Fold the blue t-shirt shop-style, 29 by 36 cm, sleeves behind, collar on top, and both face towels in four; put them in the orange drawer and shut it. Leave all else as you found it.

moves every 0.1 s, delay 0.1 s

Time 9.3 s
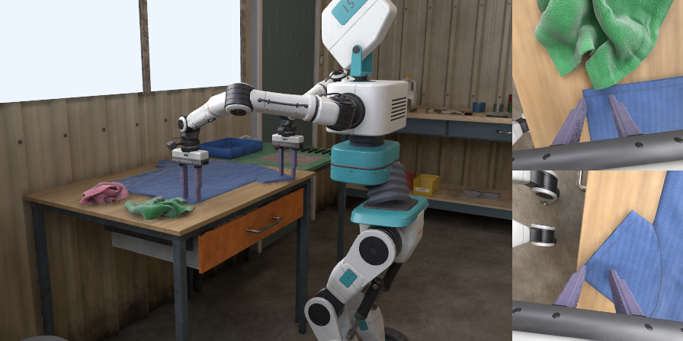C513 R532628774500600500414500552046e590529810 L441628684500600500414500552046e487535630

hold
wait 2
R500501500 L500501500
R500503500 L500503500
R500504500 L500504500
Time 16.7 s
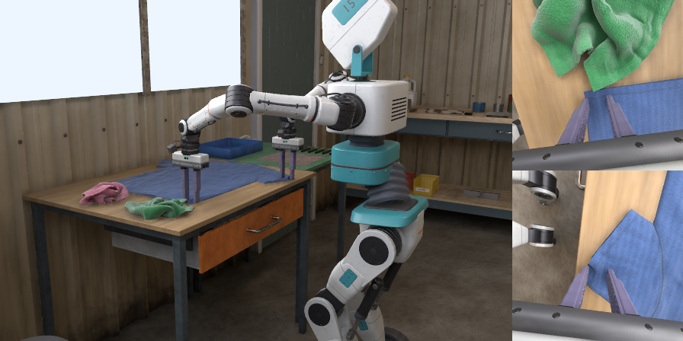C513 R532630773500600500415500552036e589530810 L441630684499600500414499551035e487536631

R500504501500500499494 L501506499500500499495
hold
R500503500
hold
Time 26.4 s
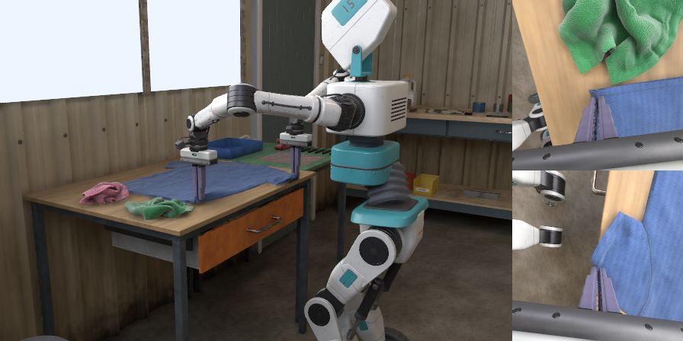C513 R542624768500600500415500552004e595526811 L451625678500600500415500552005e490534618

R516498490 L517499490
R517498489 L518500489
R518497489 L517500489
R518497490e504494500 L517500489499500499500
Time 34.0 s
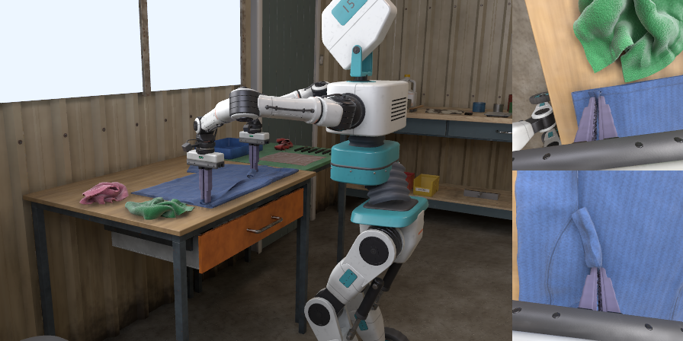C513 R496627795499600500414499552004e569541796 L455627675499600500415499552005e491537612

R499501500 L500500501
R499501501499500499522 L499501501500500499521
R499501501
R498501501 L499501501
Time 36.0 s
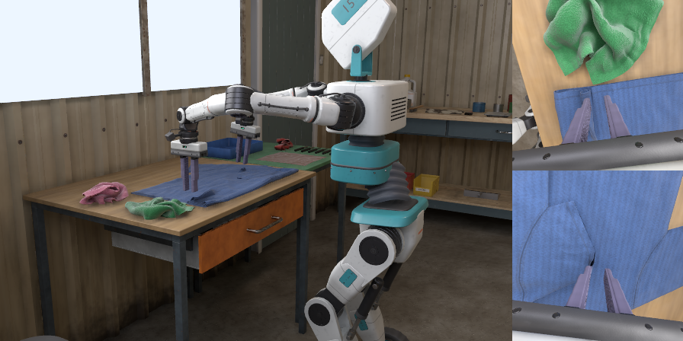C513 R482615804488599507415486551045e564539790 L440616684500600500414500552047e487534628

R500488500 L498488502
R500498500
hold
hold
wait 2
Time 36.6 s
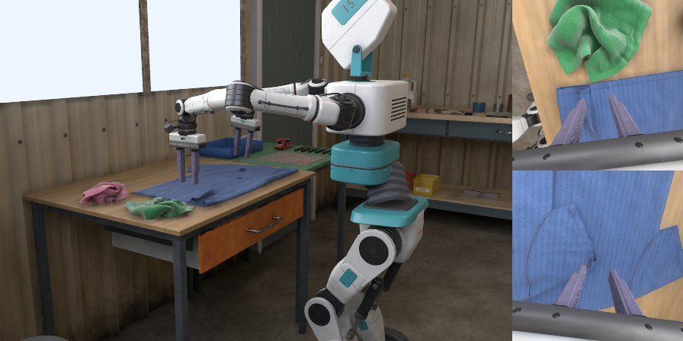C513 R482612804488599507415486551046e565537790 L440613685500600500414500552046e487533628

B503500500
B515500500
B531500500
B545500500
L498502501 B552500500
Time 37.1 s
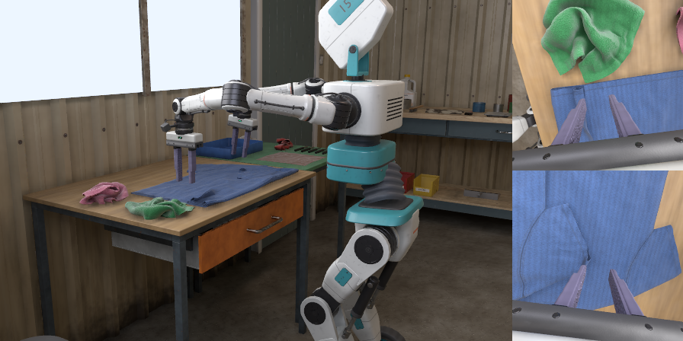C513 R475612808488599507415486551046e554537796 L432613689500600500414500552046e477533634

B552500500
B545500500
B533500500
B517500500
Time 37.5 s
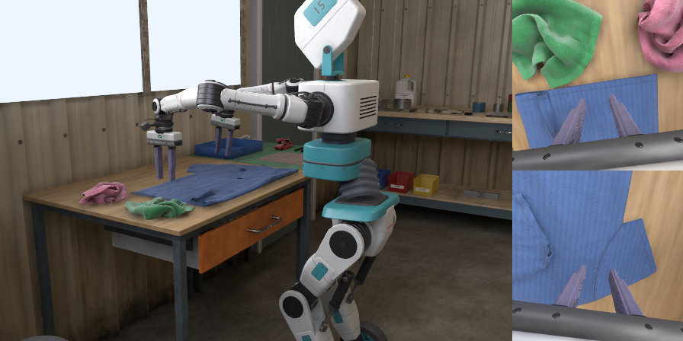C513 R456612820488599507415487551046e537537806 L413613701501600500414501552046e460533645

hold
B499500500
B500500500
B503500500
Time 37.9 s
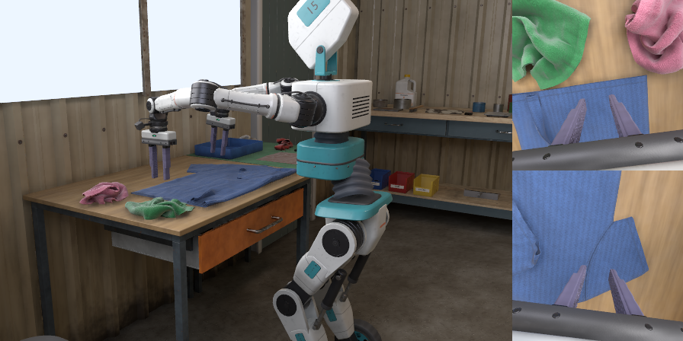C513 R454612821488599507415486551046e536537807 L411613702500600500414500552046e459533646

B505500500
B506500500
B506500500
B507500500
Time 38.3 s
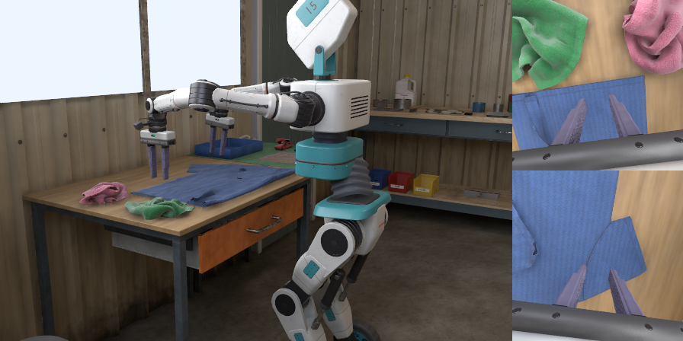C513 R452612822488599507415486551046e534537808 L409613703500600500414500552046e457533647

B508500500
B508500500
B509500500
B509500500
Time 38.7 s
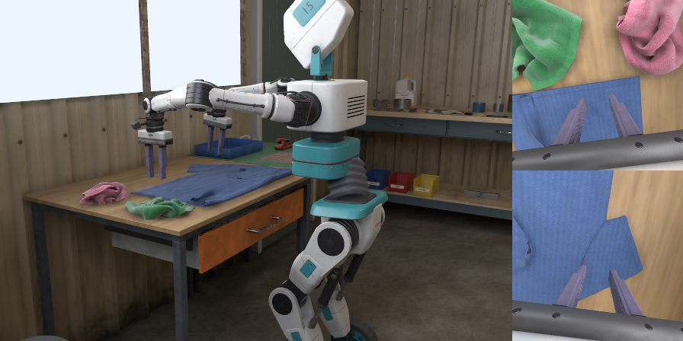C513 R449612824488599507415486551046e531537810 L407613705500600500414500552046e454533649

B510500500
B510500500
B510500500
B510500500
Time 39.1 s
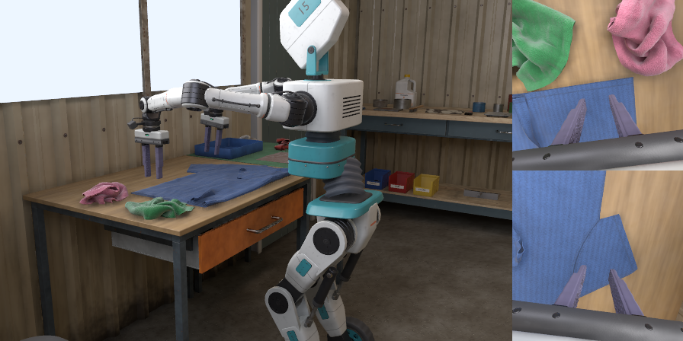C513 R446612826488599507415486551046e527537812 L403613707500600500414500552046e450533651

B511500500
B511500500
B510500500
B510500500
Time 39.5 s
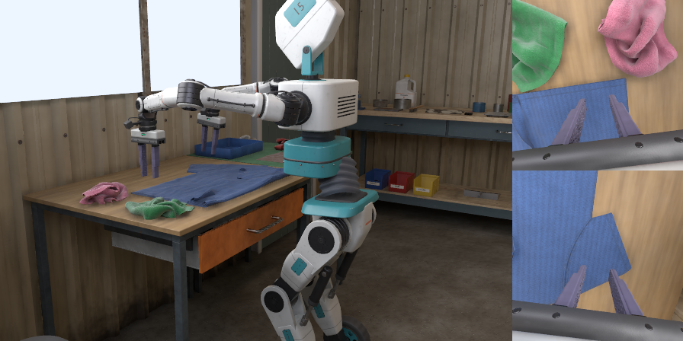C513 R442612829488599507415486551046e523537815 L399613710500600500414500552046e446533653

B510500500
B509500500
B508500500
B508500500
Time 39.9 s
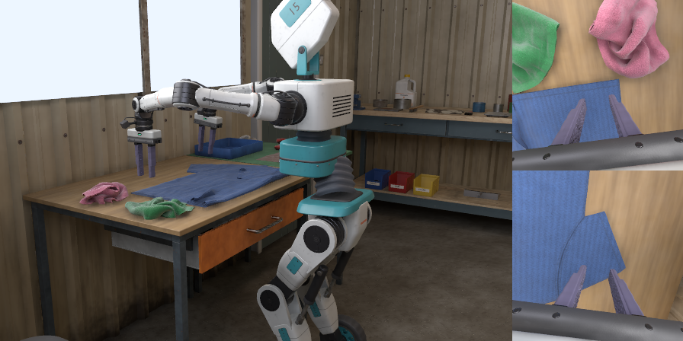C513 R438612831488599507415486551046e520537817 L395613712500600500414500552046e443533655

B508500500
B507500500
B505500500
B504500500
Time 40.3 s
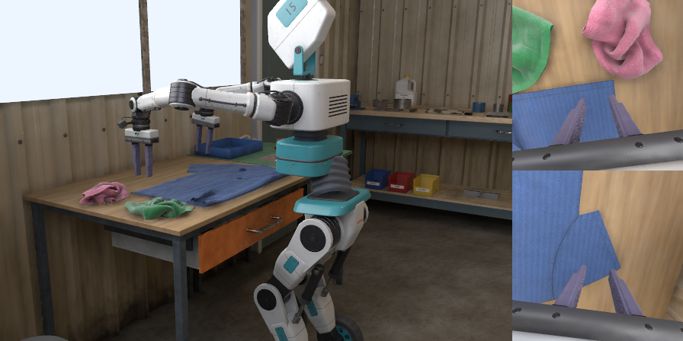C513 R435612833488599507415486551046e517537819 L392613713500600500414500552046e440533657

B504500500
B503500500
B502500500
hold
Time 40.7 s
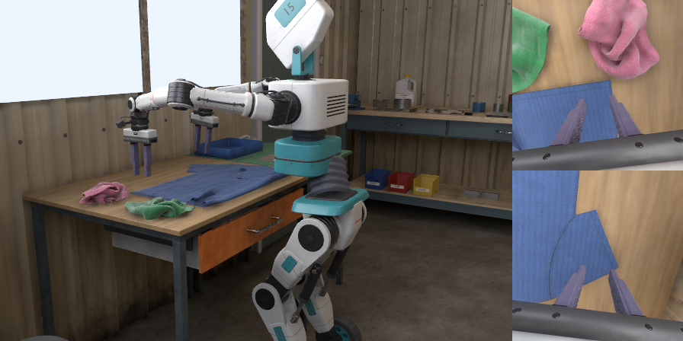C513 R434612833488599507415486551046e516537819 L391613714500600500414500552046e439533658

hold
hold
B501500500
B502500500
hold
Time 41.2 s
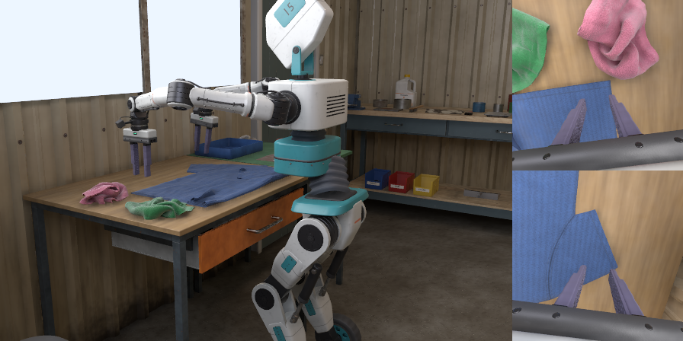C513 R434612833488599507415486551046e516537819 L391613714500600500414500552046e439533658

B502500500
B503500500
B503500500
B503500500
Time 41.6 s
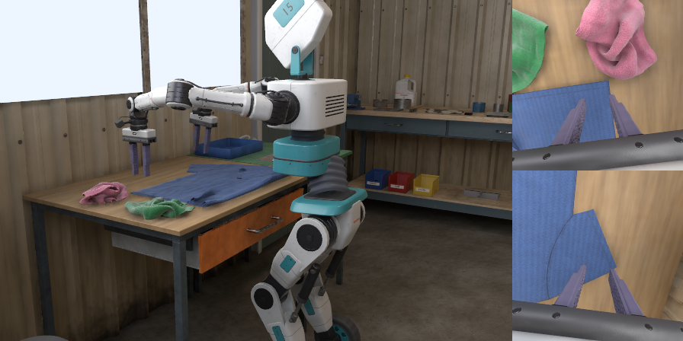C513 R433612834488599507415486551046e515537820 L390613715500600500414500552046e438533658

B503500500
B504500500
B504500500
B504500500
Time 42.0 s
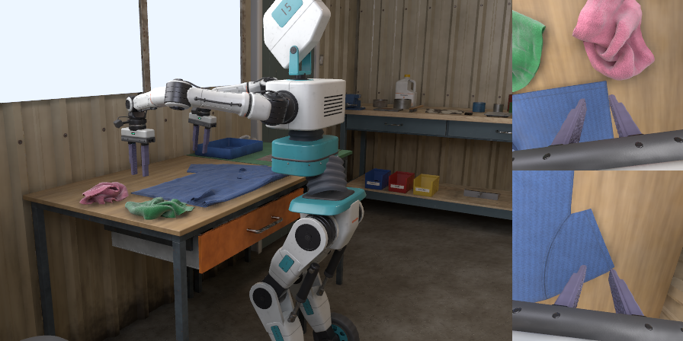C513 R431612835488599507415486551046e514537821 L388613716500600500414500552046e436533659

B504500500
B505500500
B505500500
B505500500
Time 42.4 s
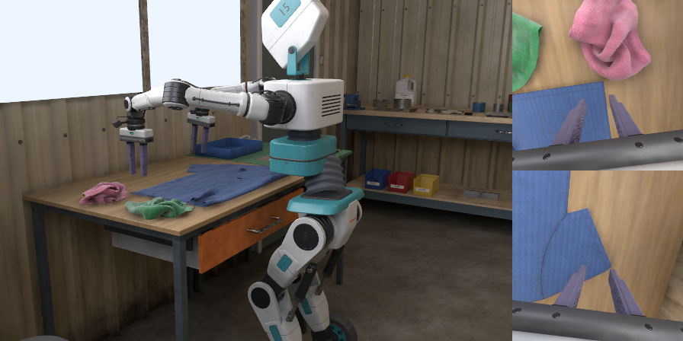C513 R430612836488599507415486551046e512537822 L387613717500600500414500552046e435533660

B497500500
B491500500
B490500500
hold
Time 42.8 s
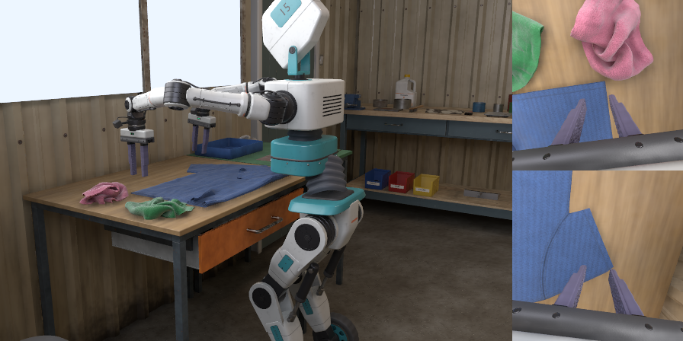C513 R433612834488599507415486551046e514537820 L390613715500600500414500552046e437533659

hold
hold
hold
hold
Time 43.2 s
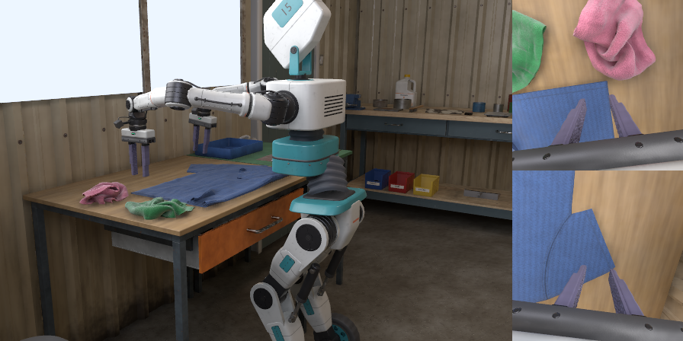C513 R432612834488599507415486551046e515537820 L389613715500600500414500552046e437533659

hold
hold
hold
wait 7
B498500500
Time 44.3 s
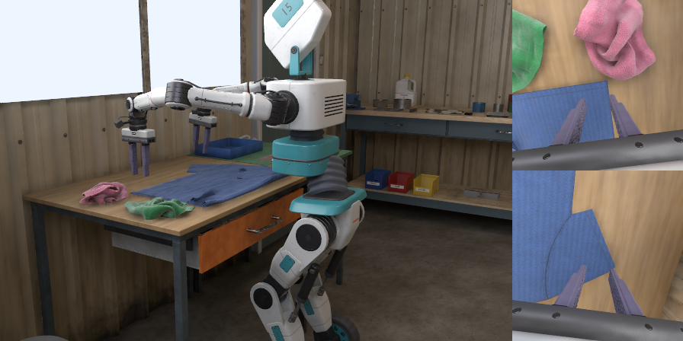C513 R432612834488599507415486551046e515537820 L389613715500600500414500552046e437533659

B496500500
B495500500
B496500500
R499501501 L500501500500500500495 B501500500
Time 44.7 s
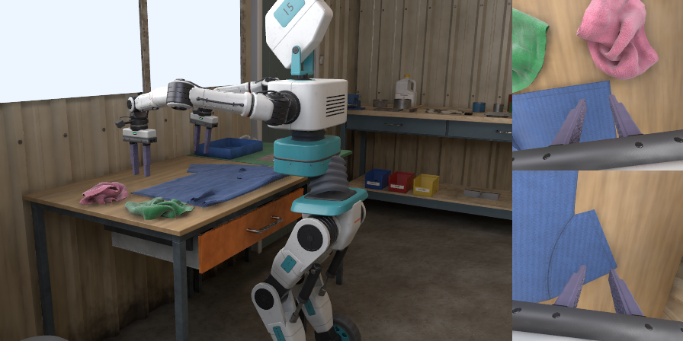C513 R434612833488599507415486551046e516537819 L391613714500600500414500552046e439533658

R496505503499500498500 L499504501
R494509502497500496497 L498509501500500500490
R496508500498500496500 L499510501
R498503500500500498500 L499508500
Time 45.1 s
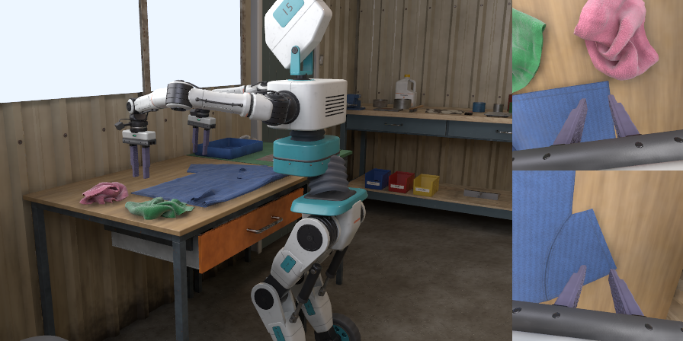C513 R432615834492600504415491551046e509543810 L390616715500600500414500552036e438535659

L499505501
R500501501500500500500
hold
hold
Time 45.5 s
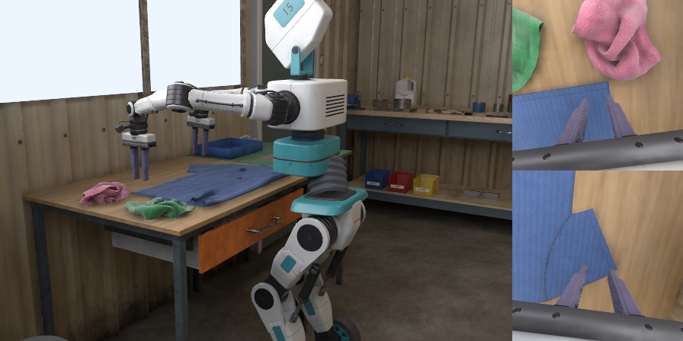C513 R432615834493600504415492551043e508545808 L390617715500600500414500552036e438535659

hold
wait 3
R499500500
L500500501
hold
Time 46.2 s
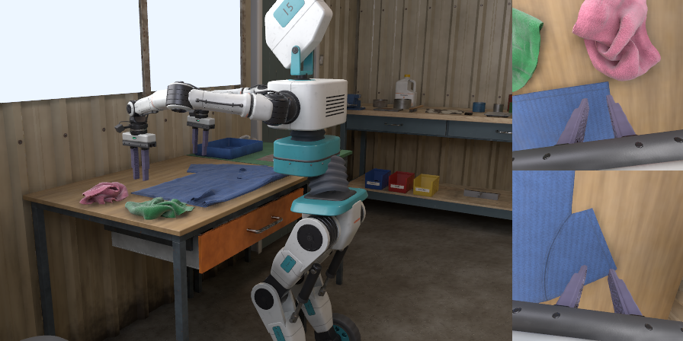C513 R431615835493600504415492551043e507545807 L390617715500600500414500552036e438535659

hold
L500500500
R500500500500499500500
R499501501502492500500
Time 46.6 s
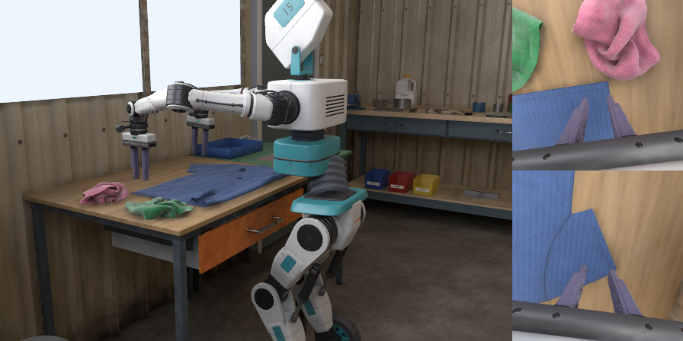C513 R431615834493600504414492551043e507545807 L390617715500600500414500552036e438535659

R498502502504485500500 L499501500
R497502501505483500500 L499502500
R497502501505482500500 L499502500
R497502502505482500500 L499502500
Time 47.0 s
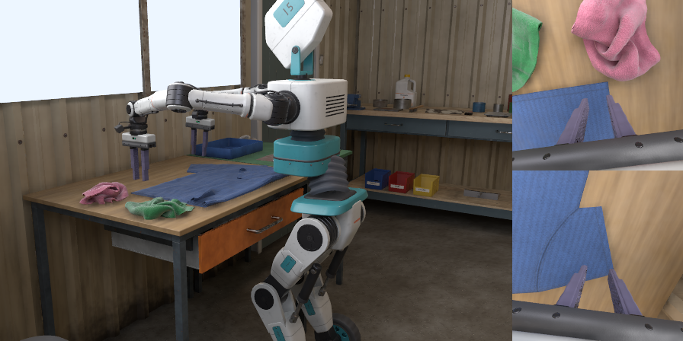C513 R430616835491599509404489528043e509544810 L389618715500600500414500552036e438536660

R497502502505482500500 L499502500
R497502501505482501500 L499502500
R498502501505482501500 L500502500500500500497
R498502502505482500500 L500502500
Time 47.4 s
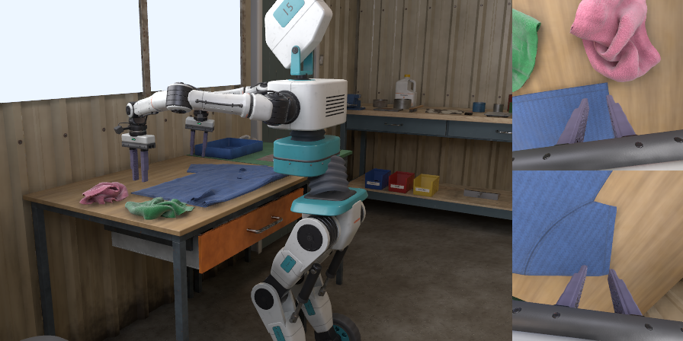C513 R429617836487598514401487499043e511542814 L389619715500600500414500552036e438536660

R497502501505482500500 L499502500
R497502501505482500500 L499502500
R497502501505482500500 L499502501
R497502502505483500500
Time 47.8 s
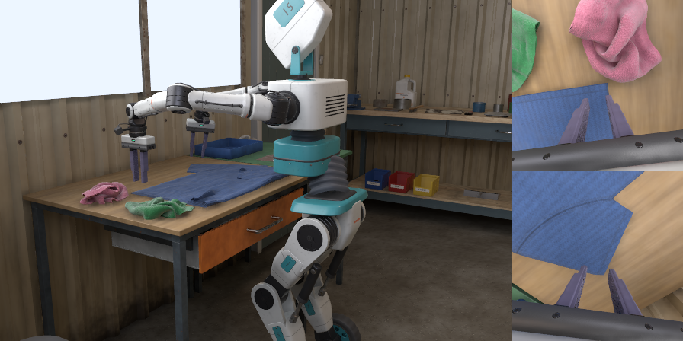C513 R428618836483597518405489471043e513541817 L389619715500600500414500552033e438537660

R497502501505483500497 L499502500
R497502501505482501500
R498502502505482501500 L500502500
R498503502505482500500 L499502500
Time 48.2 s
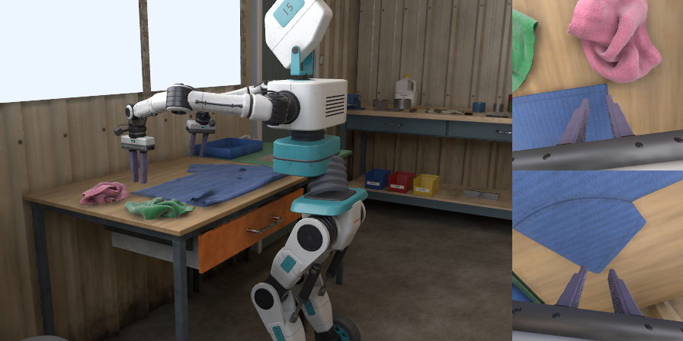C513 R427619837477595520417491445040e516540821 L389620715500600500414500552033e438537661

R497503501505482500500 L499502500
R497503500505482500500 L499502500
R497502501505482500500
R497502501505482500500 L499502500
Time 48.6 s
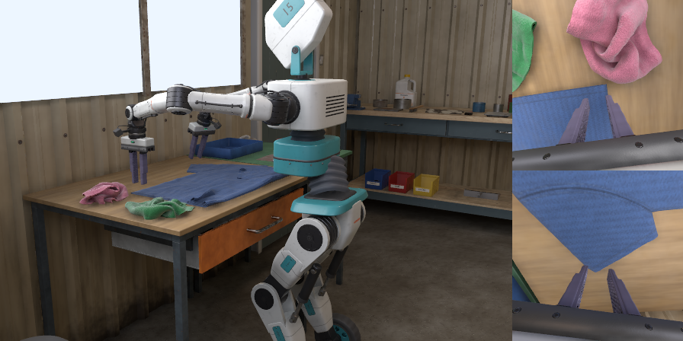C513 R425620837471594520435497424040e518540823 L388621715500600500414500552033e437537661

R497503501504484500500 L499503500
R497508502503490500500 L499508500
R497513503501497500500 L499513500
R496516502 L499515500
